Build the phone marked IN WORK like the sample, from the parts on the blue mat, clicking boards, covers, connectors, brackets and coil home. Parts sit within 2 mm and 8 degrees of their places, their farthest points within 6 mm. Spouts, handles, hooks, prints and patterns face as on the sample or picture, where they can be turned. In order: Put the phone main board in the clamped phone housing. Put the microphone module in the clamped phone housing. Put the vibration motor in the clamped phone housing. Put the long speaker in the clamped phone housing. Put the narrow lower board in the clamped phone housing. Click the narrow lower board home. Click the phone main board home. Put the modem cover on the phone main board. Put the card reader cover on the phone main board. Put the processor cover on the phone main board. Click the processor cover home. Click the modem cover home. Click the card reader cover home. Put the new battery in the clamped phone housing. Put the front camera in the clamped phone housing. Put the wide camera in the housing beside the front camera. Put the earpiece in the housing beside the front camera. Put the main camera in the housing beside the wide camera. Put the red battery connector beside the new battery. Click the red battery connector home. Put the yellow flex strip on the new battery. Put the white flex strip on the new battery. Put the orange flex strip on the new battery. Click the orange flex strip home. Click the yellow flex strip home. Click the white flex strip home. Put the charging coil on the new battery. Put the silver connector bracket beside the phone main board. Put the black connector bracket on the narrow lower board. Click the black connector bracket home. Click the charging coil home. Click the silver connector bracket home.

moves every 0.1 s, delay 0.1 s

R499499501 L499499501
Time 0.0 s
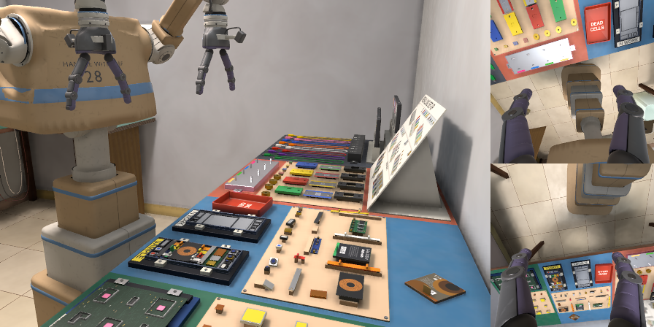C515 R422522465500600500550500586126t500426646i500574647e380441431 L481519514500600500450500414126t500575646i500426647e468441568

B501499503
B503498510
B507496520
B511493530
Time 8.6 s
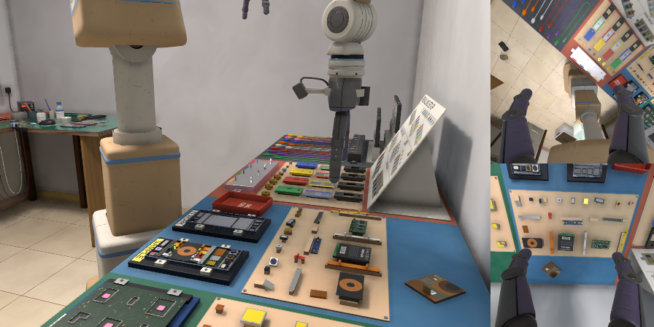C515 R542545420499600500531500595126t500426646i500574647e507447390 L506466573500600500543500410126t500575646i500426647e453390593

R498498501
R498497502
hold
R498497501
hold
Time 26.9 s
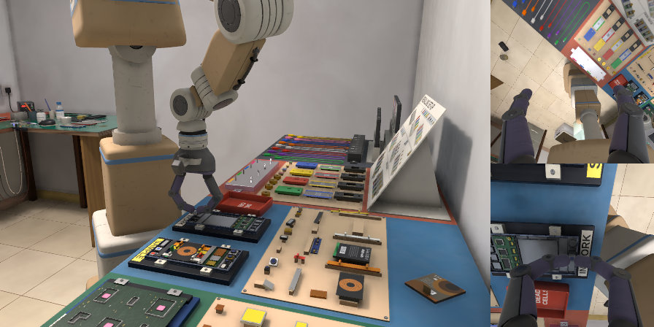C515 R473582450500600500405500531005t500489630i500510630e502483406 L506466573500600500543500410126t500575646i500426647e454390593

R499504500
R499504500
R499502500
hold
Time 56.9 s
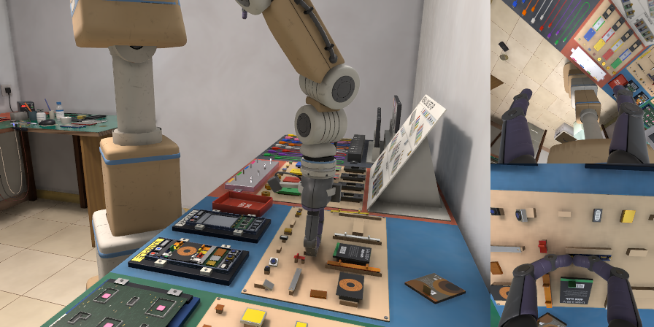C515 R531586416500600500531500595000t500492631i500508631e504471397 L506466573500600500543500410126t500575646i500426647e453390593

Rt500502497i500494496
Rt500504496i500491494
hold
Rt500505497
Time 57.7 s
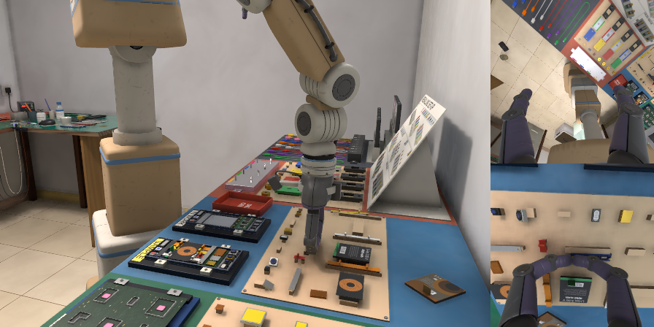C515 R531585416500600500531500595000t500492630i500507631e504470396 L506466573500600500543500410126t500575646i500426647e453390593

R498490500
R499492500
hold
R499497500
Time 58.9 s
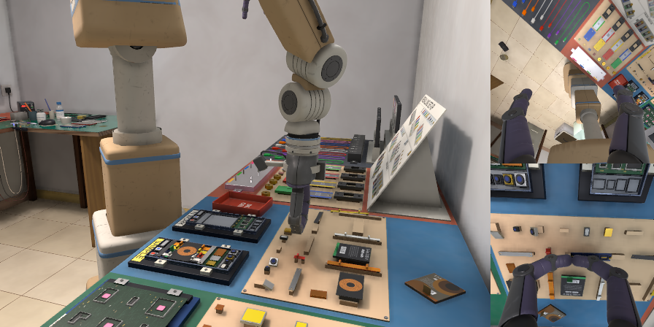C515 R521577421500600500531500595000t500492630i500507631e501464391 L506466573500600500543500410126t500575646i500426647e453390593

R452498524
R451498524500501500500
R452499524
R452499523
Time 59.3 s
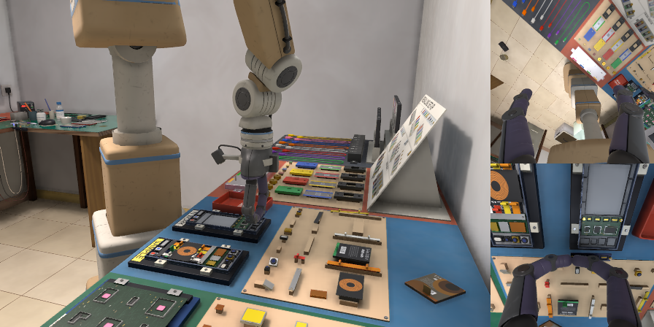C515 R500577431500600499532500595000t500492630i500507631e498467390 L506466573500600500543500410126t500575646i500426647e453390593

R453499523
R453499523e493518506
R458501520501501500500
R464503517
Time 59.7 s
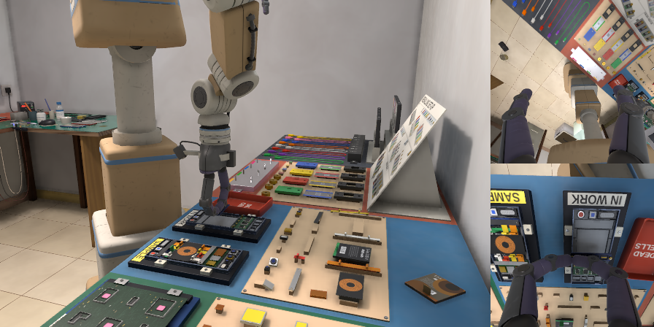C515 R481577440500600500533500594000t500492630i500507631e494474392 L506466573500600500543500410126t500575646i500426647e453390593

R476508511
R489510505
R496507502
hold
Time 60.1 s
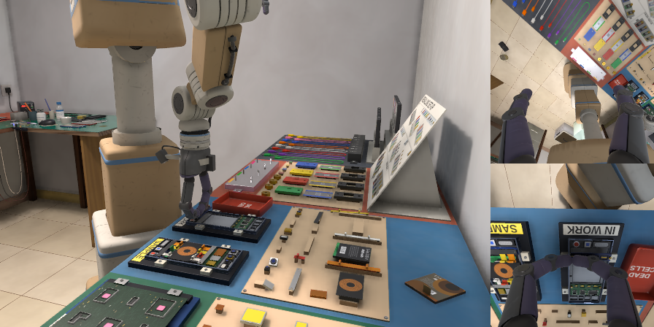C515 R475581443500600500533500594000t500492630i500507631e491479394 L506466573500600500543500410126t500575646i500426647e453390592

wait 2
R499499500
R499501500
R499502501
R499503501
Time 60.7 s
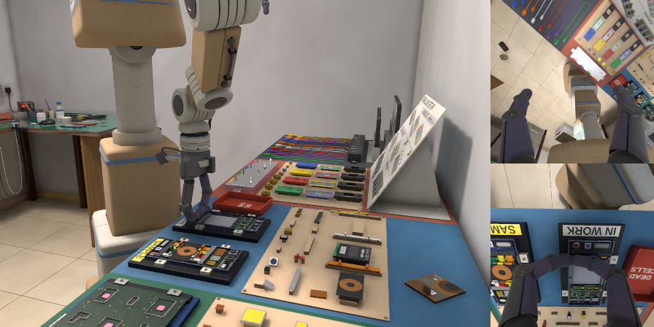C515 R475581443500600500533500594000t500492630i500507631e491480394 L506466573500600500543500410126t500575646i500426647e453390592

R499503500
R499503500
R498502500
hold
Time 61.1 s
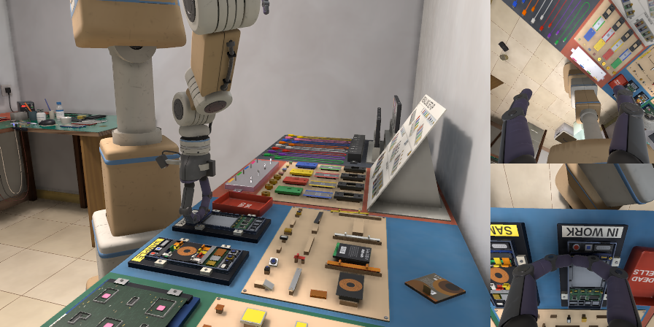C515 R475583443500600500533500594000t500492630i500507631e491481395 L506466573500600500543500410126t500575646i500426647e453390592

hold
R499499501
hold
hold
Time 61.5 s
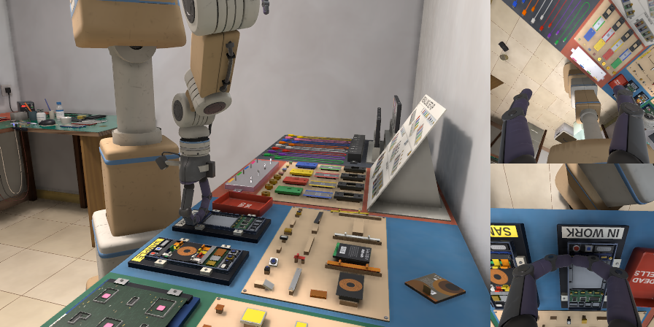C515 R475583443500600500533500594000t500492630i500507631e491481395 L506466573500600500543500410126t500575646i500426647e453390592

hold
hold
hold
R499500500
hold
R499499500
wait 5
R498499501t500504497i500492495
Rt500502499i500497498
Rt500499500i500501500
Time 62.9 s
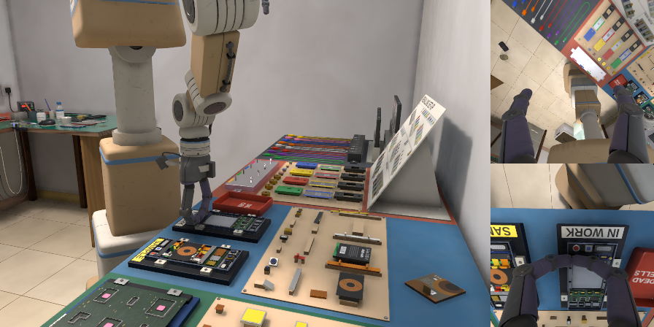C515 R475583443500600500533500594000t500492630i500507631e491481395 L506466573500600500543500410126t500575646i500426647e453390592

Rt500497500i500503500
Rt500495500i500505500
Rt500495500i500505500
Rt500497500i500504500
hold
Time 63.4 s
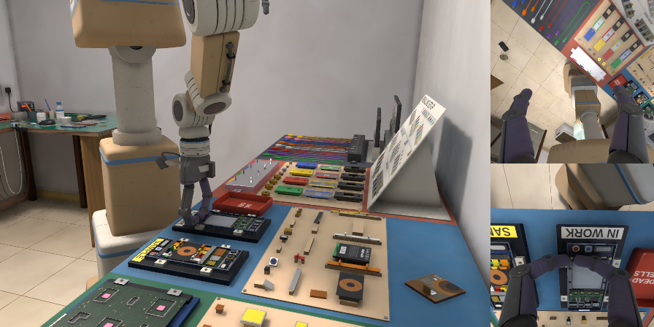C515 R475584443500600500533500594008t500487630i500512631e491481395 L506466573500600500543500410126t500575646i500426647e453390592

R499498500
R499495500
R499491500
R499489500
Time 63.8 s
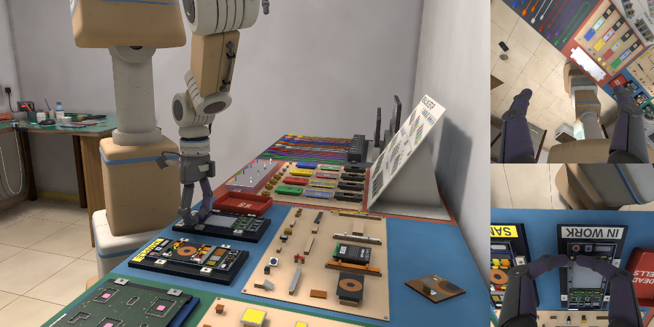C515 R475582443500600500533500594010t500486630i500513631e491480394 L506466573500600500543500410126t500575646i500426647e453390592

R499489500
R499491501
hold
hold
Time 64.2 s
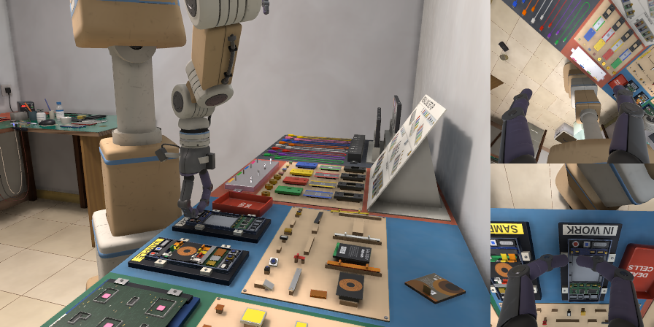C515 R475579443500600500533500594010t500486630i500513631e491478394 L506466573500600500543500410126t500575646i500426647e453390592

hold
R499500503t500506500i500495500
R500502506
R501502507i500495500
R502502507499499500500t500504500i500494500
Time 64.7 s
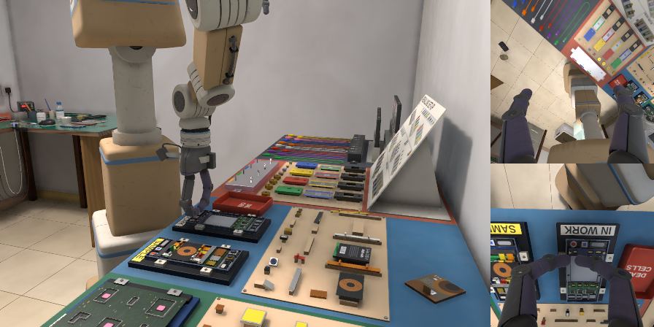C515 R475580445500600500533500594001t500492630i500509631e492480395 L506466573500600500543500410126t500575646i500426647e453390592

R502502507t500501500i500497500
R501502508t500503498i500493496
R501502508500499500500t500505496i500491494
R501503507t500502499i500496498
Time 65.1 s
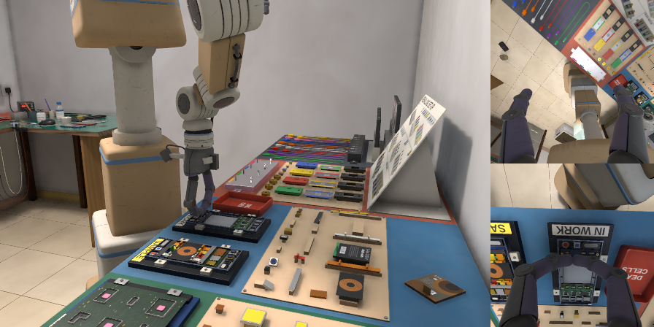C515 R477581448500600500532500595000t500493630i500506631e492483398 L506466573500600500543500410126t500575646i500426647e453390592

R500504505
R500505503t500501500i500498499
R499506502t500501499
R499507501
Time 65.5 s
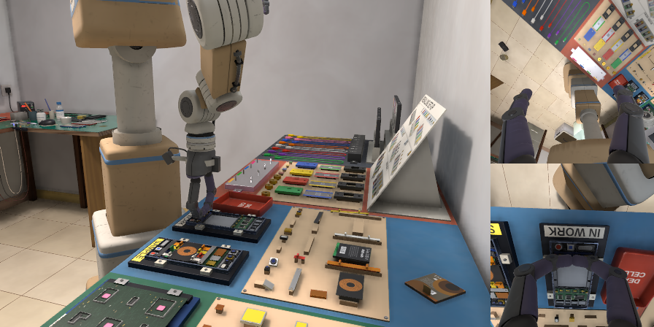C515 R477583450500600500531500595000t500493630i500506631e492485400 L506466573500600500543500410126t500575646i500426647e453390592

R499506500
R499508499t500504498i500494497
R498509500t500510494i500486491
R498511499t500515490i500479484
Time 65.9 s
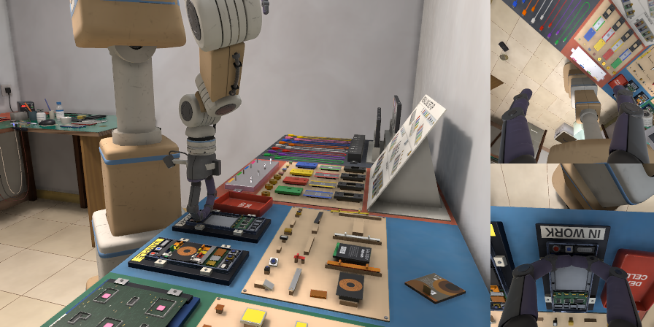C515 R477584450500600500531500595000t500493629i500505629e492485400 L506466573500600500543500410126t500575646i500426647e454390592

hold
R498509499i500480486
R498502499
R498495499
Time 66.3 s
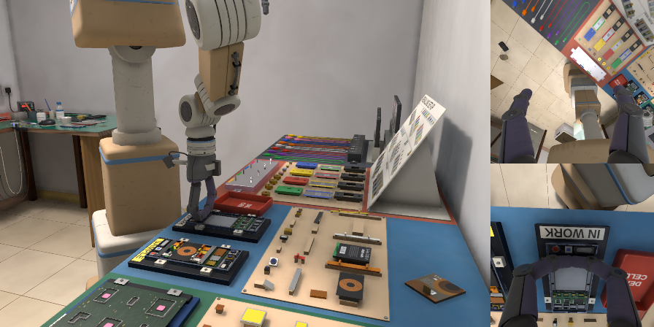C515 R477585450500600501531499595000t500494628i500504628e492485399 L506466573500600500543500410126t500575646i500426647e454390592

R498491499
R498491500i500479485
hold
R499497501
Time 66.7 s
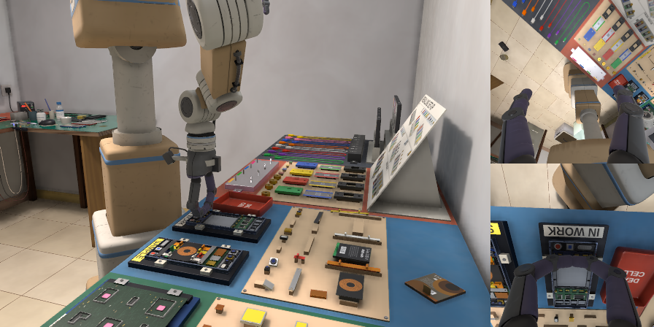C515 R477582450500600500531500595000t500494628i500505629e492484399 L506466573500600500543500410126t500575646i500426647e453390592

hold
R499499500
R499499499t500512492i500481487
R505499498t500508495i500487491
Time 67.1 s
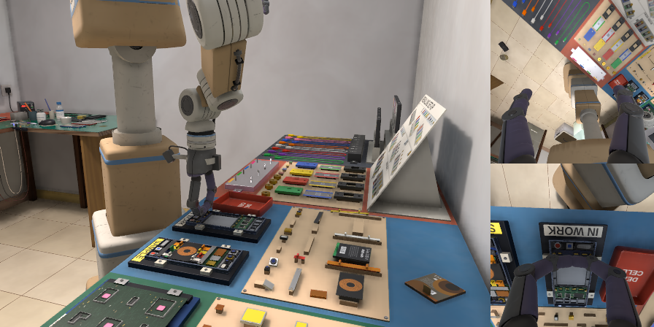C515 R477582450500600500531500595000t500494628i500505629e492484399 L506466573500600500543500410126t500575646i500426647e453390592

R512499496t500503497i500493495
R523499492t500499500i500499499
R531499489t500498500i500501500
R535500487i500501500
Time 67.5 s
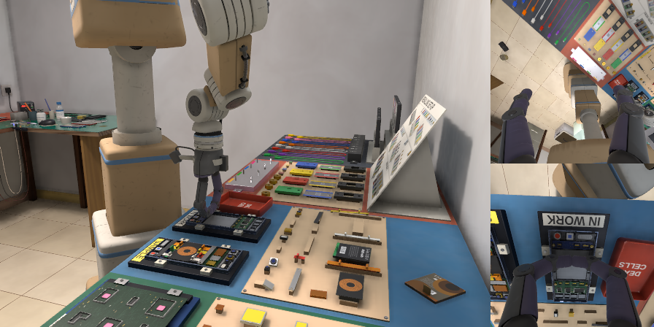C515 R485582447500600500531500595000t500492629i500505629e495481398 L506466573500600500543500410126t500575646i500426647e453390592

R534500488
R525501492t500502498i500496497
R514503495t500508494i500487491
R506505498t500513490i500481484
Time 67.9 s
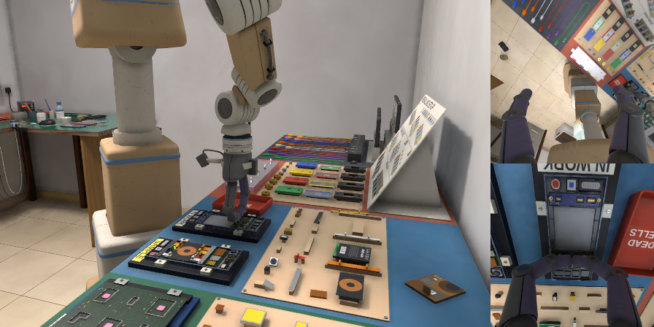C515 R498583443500600500531500595000t500492628i500506629e498478398 L506466573500600500543500410126t500575646i500426647e453390593

R501506500t500509494i500486490
R498506500t500505497i500492495
R498507500
R498509500t500511495i500484490
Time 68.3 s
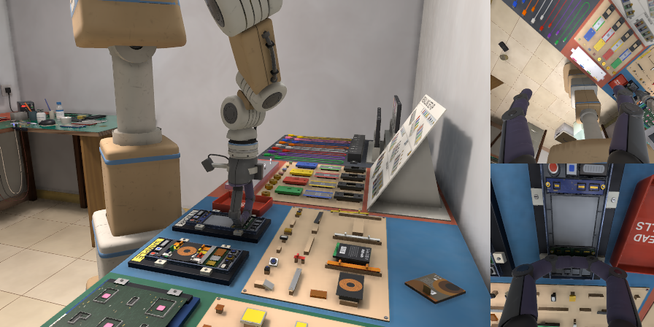C515 R499585443500600500531500595000t500493626i500505626e498479398 L506466573500600500543500410126t500575646i500426647e453390593

R498510500t500512494i500482489
R498510500
Rt500513495i500481490
hold
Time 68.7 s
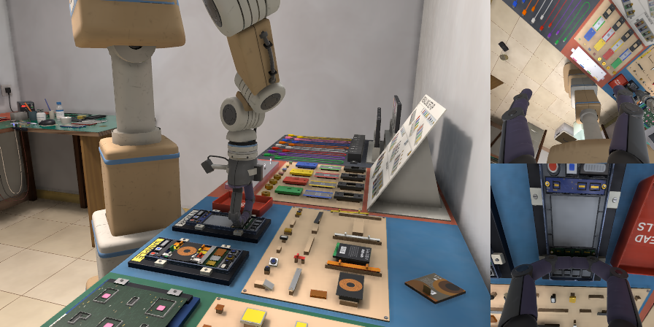C515 R499585443500600500531500595000t500494625i500505626e498479398 L506466573500600500543500410126t500575646i500426647e454390592

hold
R498502500t500511496i500483491
R499493498t500503500i500494498
R501482490501500502500t500492503i500507502
R503474478502499505500t500488503i500513503
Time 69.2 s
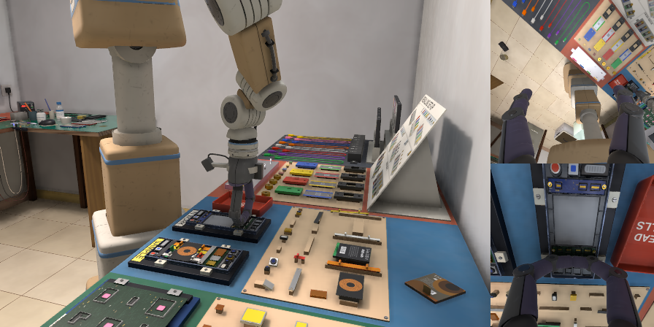C515 R499582441499600500531500595000t500492628i500506628e498476396 L506466573500600500543500410126t500575646i500426647e454390592

R505480462503499508500t500490502
R507491450504499510500
R510497444504499511500
R511498443505499512500i500501500
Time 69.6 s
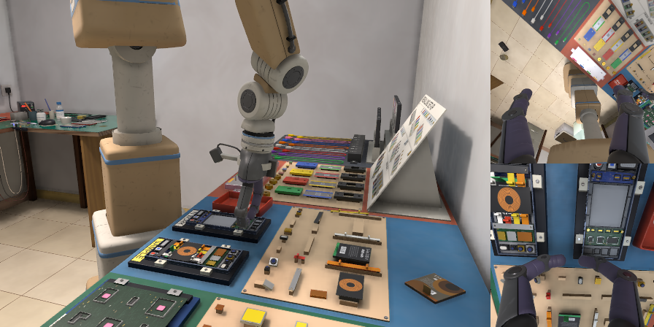C515 R503577422485599505530500596018t500482630i500517631e498463389 L506466573500600500543500410126t500575646i500426647e453390593

R511499443505500512500
R510499444504500512500
R508499449504499511500
R506500456504499509500
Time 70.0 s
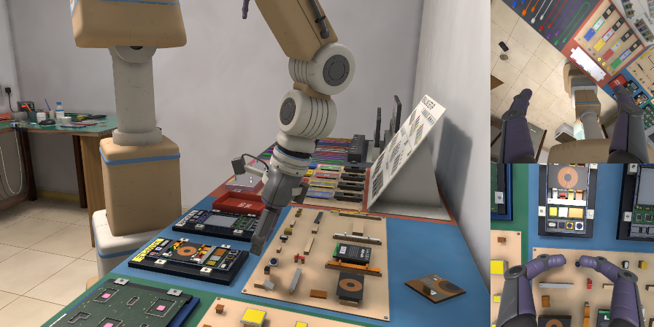C515 R507577398468594512529498596019t500482630i500517631e500464390 L506466573500600500543500410126t500575646i500426647e453390593

R504502468502500506500
R503502480501500504500
R501501490
hold
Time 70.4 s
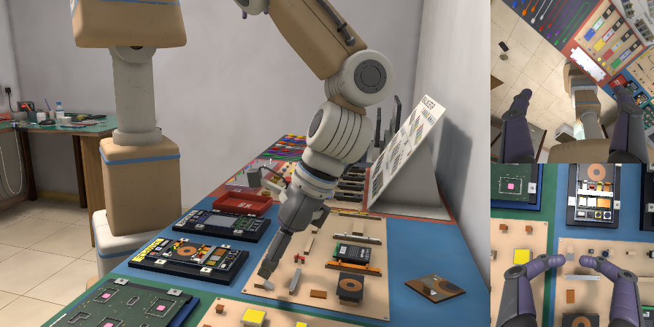C515 R509578388462591515529496596019t500482630i500517631e505473399 L506466573500600500543500410126t500575646i500426647e453390593

hold
hold
hold
R499498501
R498501501
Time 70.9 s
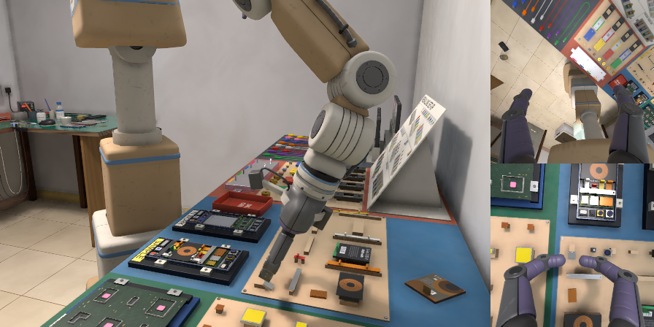C515 R510579388462591514529497596019t500482630i500517631e505473399 L506466573500600500543500410126t500575646i500426647e453390593

R498505501e505509511
R497509501500501501500e506517520
R497513501500502501500
R499513501
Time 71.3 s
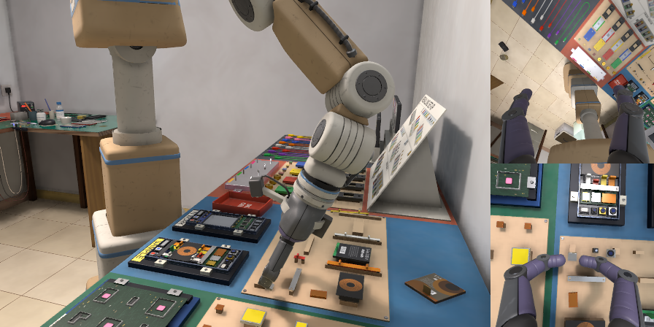C515 R509583388461591515531497595019t500482630i500517631e507480407 L506466573500600500543500410126t500575646i500426647e453390593

R500509501
R499504501
hold
R498499501
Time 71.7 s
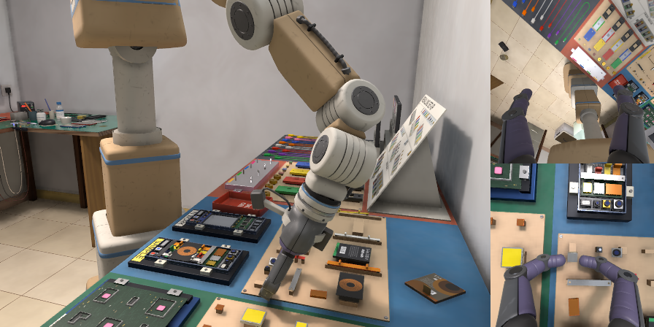C515 R509586388461591515531497595019t500482630i500517631e506484411 L506466573500600500543500410126t500575646i500426647e453390593

hold
hold
Rt500505500i500495500
R497497502
Rt500505500i500495500
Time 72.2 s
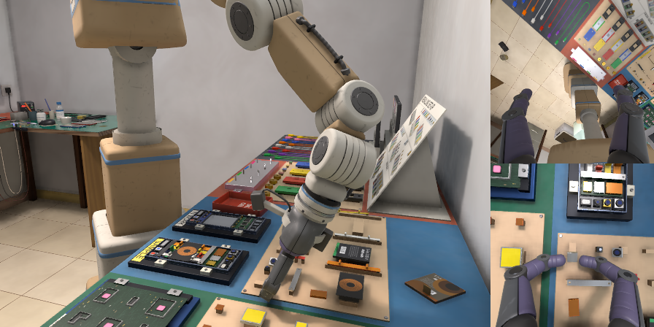C515 R510586388461591515531497595014t500485630i500516631e506484411 L506466573500600500543500410126t500575646i500426647e453390593

Rt500503500i500495500
Rt500500501i500495500
Rt500499499i500497498
Rt500501498i500495497
hold
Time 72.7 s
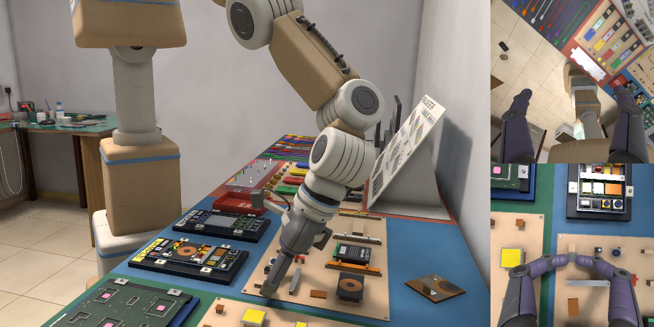C515 R509586388461591515531497595009t500486630i500512631e506484411 L506466573500600500543500410126t500575646i500426647e453390593

Rt500505498i500495498
R498497501
R498493501t500504498
R498486501i500494497e504492496
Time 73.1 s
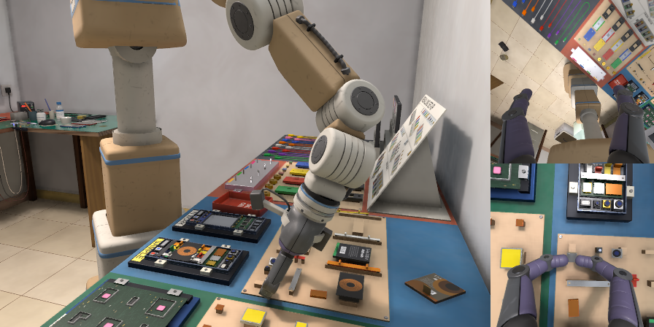C515 R509586388461591515531498595009t500486630i500512631e506483410 L506466573500600500543500410126t500575646i500426647e453390593

R492486505500501500500e500489488
R490489511e493486477
R496488512499500499500e487484472
R500487511499499498500e485485475
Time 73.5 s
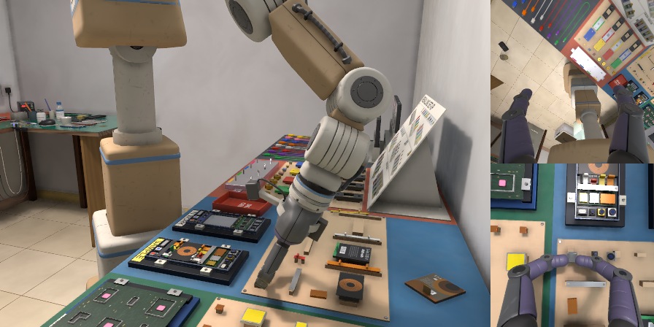C515 R508582390461591515531498595009t500486630i500512631e504477401 L506466573500600500543500410126t500575646i500426647e453390593

R500487511499500497500e484487477
R498490512500500497500e486489482
R498491513500500497500e487489486
R495493526498500494500e482489483
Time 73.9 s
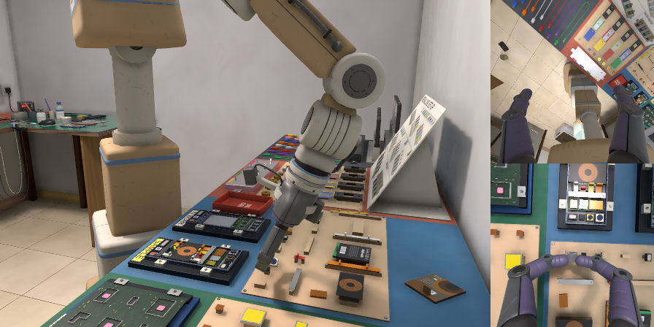C515 R508578394465593513530499595009t500486630i500512631e497472392 L506466573500600500543500410126t500575646i500426647e453390593

R492495542496500491500
R489497553496500488500
R488498557497501488500
R488498560497501488500
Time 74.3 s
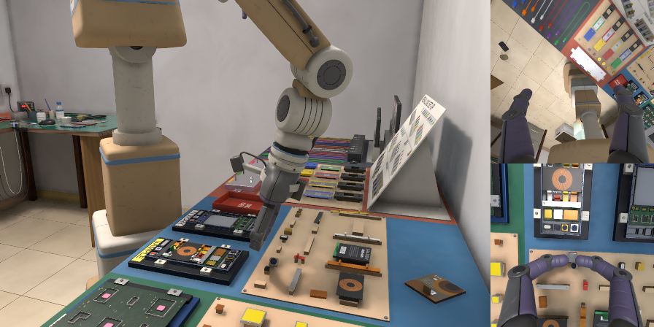C515 R505577412478597507530500595009t500486630i500512631e490469387 L506466573500600500543500410126t500575646i500426647e453390593

R489498558496500488500
R490500552496500488500
R490502547497500489500
R493506533498500493500
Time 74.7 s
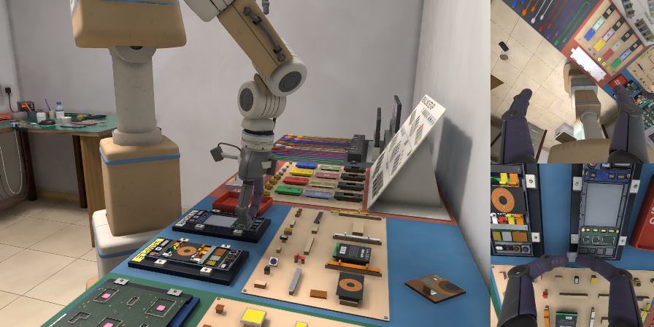C515 R501578435495600501531500595009t500486630i500512631e486479392 L506466573500600500543500410126t500575646i500426647e453390593

R496510516499500496500
R498509506499500498500
hold
hold
